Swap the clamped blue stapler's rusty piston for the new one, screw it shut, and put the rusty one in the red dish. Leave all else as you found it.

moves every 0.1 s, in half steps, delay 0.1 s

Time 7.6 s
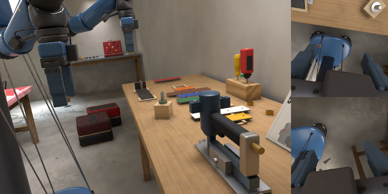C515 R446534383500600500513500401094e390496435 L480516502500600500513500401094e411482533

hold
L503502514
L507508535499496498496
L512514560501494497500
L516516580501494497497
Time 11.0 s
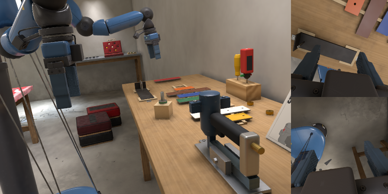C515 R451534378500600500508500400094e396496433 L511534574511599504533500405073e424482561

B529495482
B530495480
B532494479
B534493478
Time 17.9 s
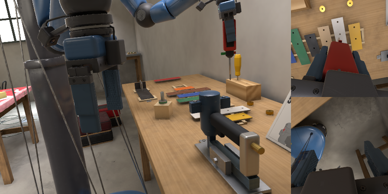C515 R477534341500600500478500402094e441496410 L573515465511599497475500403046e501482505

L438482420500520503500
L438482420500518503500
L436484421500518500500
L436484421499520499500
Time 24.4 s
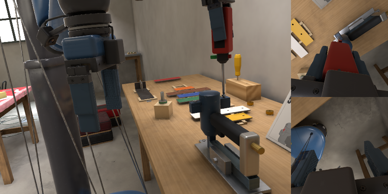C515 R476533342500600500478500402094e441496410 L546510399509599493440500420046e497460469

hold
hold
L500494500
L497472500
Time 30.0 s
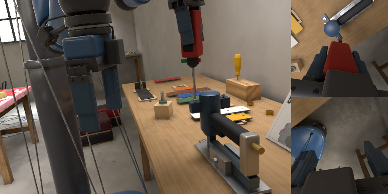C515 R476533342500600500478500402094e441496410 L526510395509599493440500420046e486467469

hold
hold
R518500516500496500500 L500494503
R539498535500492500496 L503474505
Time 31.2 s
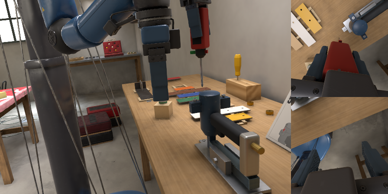C515 R504532368499600500496500400085e444497416 L538507420509599493440500420046e489478485

R573496568501486499500 L539514589
R572498570501486499500 L539514589
R570500568501488499500 L540514587
R569504567500488500496 L540516587500500497500
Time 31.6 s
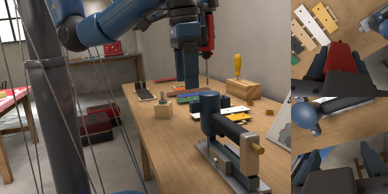C515 R520531383500600500507500400080e451495416 L546511440509599493440500420046e490484496

R561510560500488500500 L539516589
R548516546501490499500 L539514586
R527522527 L537512582
R509526511501498499500 L531512573
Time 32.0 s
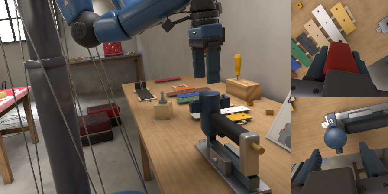C515 R534534396499600500515500401076e459494418 L556515459510599492440500420046e490488506

R501518501 L523508555
R499506499 L515504537
L507500519
hold
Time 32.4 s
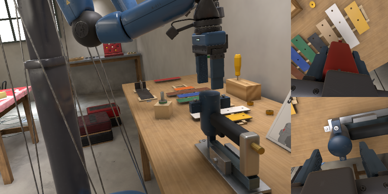C515 R535538398500600500516500401076e459493418 L561517472510599492440500420046e490489512

L500498500
hold
hold
hold
R499522501
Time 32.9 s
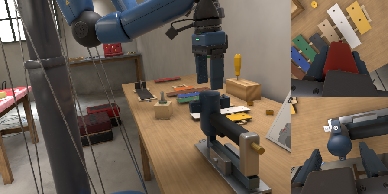C515 R535538398500600500516500401076e459494418 L562518473510599493440500420046e490489512

R499544501
R500548500
R500538500499500499500
R500520500
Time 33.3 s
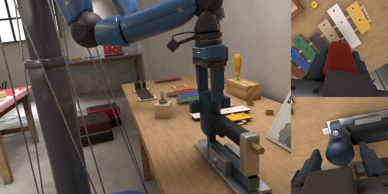C515 R535546398500600500516500401076e459494418 L562518473510599493440500420046e490489512

R499506501
hold
R497498500500500500460
R499498499500500500460
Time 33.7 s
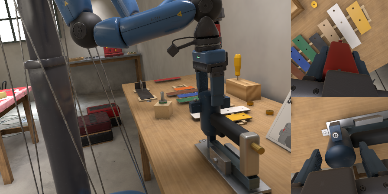C515 R535548398500600500516500401076e458494418 L562518473510599493440500420046e490489512

R500500500500500500460
R500500500
hold
R499498501500500500460
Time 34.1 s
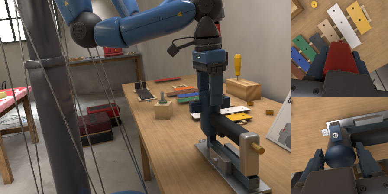C515 R535548398500600500516500401057e458494418 L562518473510599493440500420046e490489512

R499498501500500500490
R499498499500500500490
R499498499500500500490
hold
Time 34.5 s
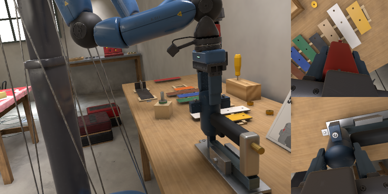C515 R535548398500600500516500401053e458494418 L562518473510599493440500420046e490489512

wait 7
R500492500
R500486500
R499488501
R499490501
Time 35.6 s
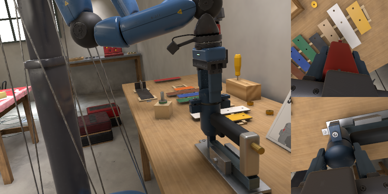C515 R535546398500600500516500401053e458494418 L562518473510599493440500420046e490489512

R499482499
R496470502
R481466512
R462468525
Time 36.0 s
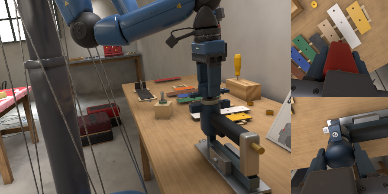C515 R535542398500600500516500401053e458494418 L562518473510599493440500420046e490489512

R440480537
R426494547
R425520548
R433546542
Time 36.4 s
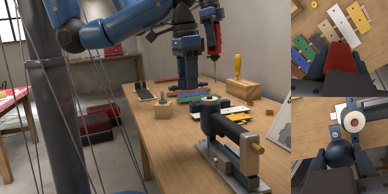C515 R521539407500600499516499401053e446497422 L562518473510599493440500420046e490489512

R448568531
R463582523
R474590517
R480590514
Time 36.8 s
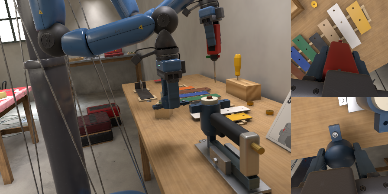C515 R510555413500600500516500401053e432498425 L562517473510599493440500420046e490489512

R484584509
R485574508
R492556506
R497538503
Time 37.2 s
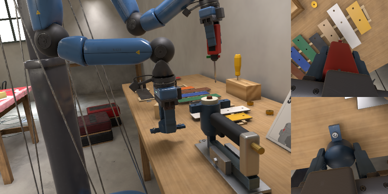C515 R507574416500600500516500401053e429498426 L562518473510599493440500420046e490489512

R499518501
hold
R499500499
hold
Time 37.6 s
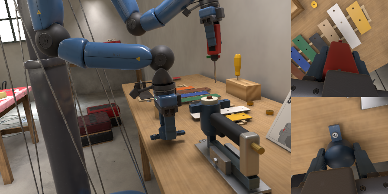C515 R507577416500600500516500401053e430498426 L562518473510599493440500420046e490489512

R500498500
R500500500
R500510500
R501520501
R501518501
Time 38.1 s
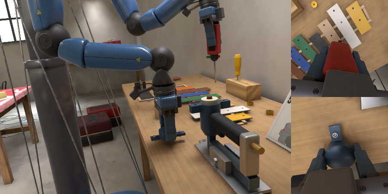C515 R507579416500600500516500401053e431498426 L562518473510599493440500420046e490489512

R500512500
R499510501
R499508501500500500523
R500504500
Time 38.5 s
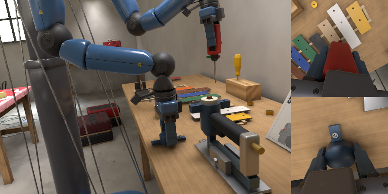C515 R507582416500600500516500401053e432498425 L562518473510599493440500420046e490489512

hold
hold
hold
hold
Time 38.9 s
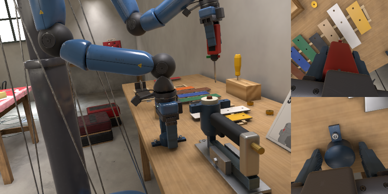C515 R507583416500600500516500401076e432498425 L562518473510599493440500420046e490489512

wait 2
R499476501
R499450499500500500497
R500430494
R501414490
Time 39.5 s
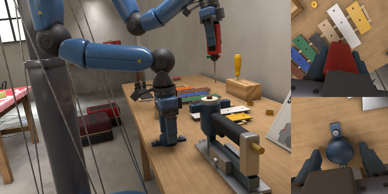C515 R507577416500600500516500401076e430498426 L562518473510599493440500420046e490489512

R502406486500500500500
R506408481
R516410476500500500492
R528414472500500500491
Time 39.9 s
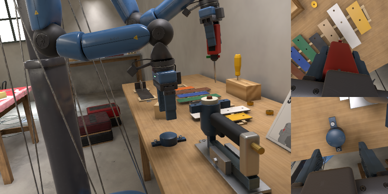C515 R508558413501600500516500401073e429498426 L562518473510599493440500420046e490489512

R543424466
R558436466
R572450465
R577460465
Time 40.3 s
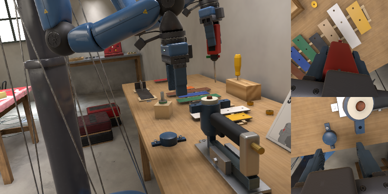C515 R517541406501600500516500401064e440498423 L562517473510599493440500420046e490489512

R569474468
R558490474
R536508484500500500500
R517518493
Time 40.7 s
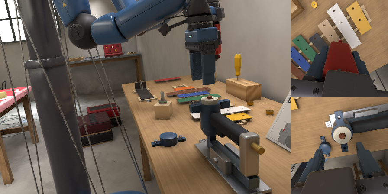C515 R531535399500600500516500401064e457494419 L562518473510599493440500420046e490489512

R504514498
hold
hold
hold
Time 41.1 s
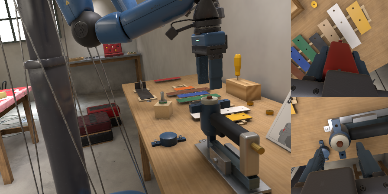C515 R535538398500600500516500401064e459494418 L562518473510599493440500420046e490489512

R500522500
R500546500
R500550500
R500540500
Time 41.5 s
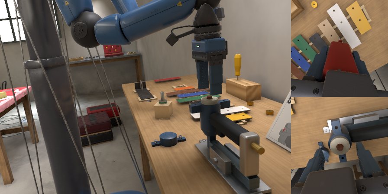C515 R535543398500600500516500401064e458494418 L562518473510599493440500420046e490489512

R499520499
R497504500
hold
R500500500500500500460
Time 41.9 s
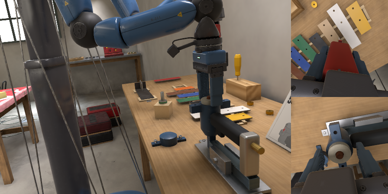C515 R535548398500600500516500401064e458494418 L562518473510599493440500420046e490489512

R500500500500500500460
R500498500500502500460
hold
R500498500500500500460
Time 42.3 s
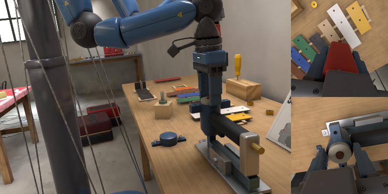C515 R535549398500600500516500401046e458494418 L562518473510599493440500420046e490489512

R499500501500500500460
R499500501500500500490
R497498500500500500490
R499498499500500500490
R500500500
hold
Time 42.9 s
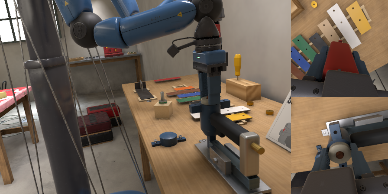C515 R535548398500600500516500401042e458494418 L562518473510599493440500420046e490489512

hold
hold
R500480500
R496462499
R477458501
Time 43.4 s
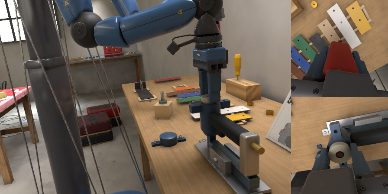C515 R535546398500600500516500401042e458494418 L562518473510599493440500420046e490489512

R456466504
R427482504
R407502505
R405530501
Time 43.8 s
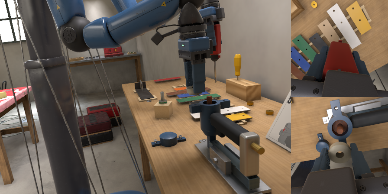C515 R524540398500600500516500401042e450496420 L562518473510599493440500420046e490489512

R419554495
R446576489
R469594483
R483600480
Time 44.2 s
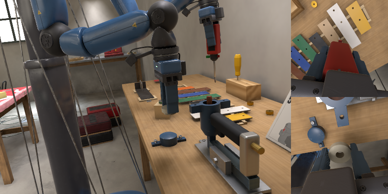C515 R508554397500600500516500401042e434498425 L562517473510599493440500420046e490489512

R489600482
R492590488
R495574490
R498552496
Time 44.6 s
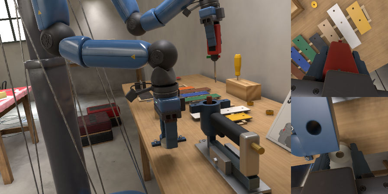C515 R506575393500600500516501401042e434498424 L562518473510599493440500420046e490489512

R499534499499498499522
R499516501
R500504500500500500500
R500500500
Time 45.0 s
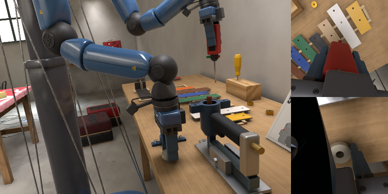C515 R506582393500600500517500401042e436498424 L562518473510599493440500420046e490489512

hold
hold
hold
hold
R500474500
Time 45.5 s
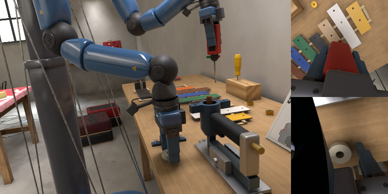C515 R506582393500600500516500401064e436498424 L562518473510599493440500420046e490489512

R501448501500500500493
R513428504501500499500
R527414506501500496485
R539408505500500494500
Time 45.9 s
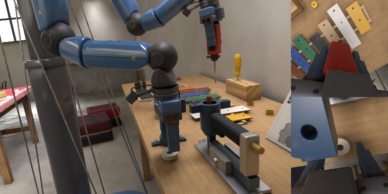C515 R507572393501600500516500401058e435498424 L562518473510599493440500420046e490489512

R544410507501500496493
R551414508503500494500
R554416508501500493500
R559420510501500493500
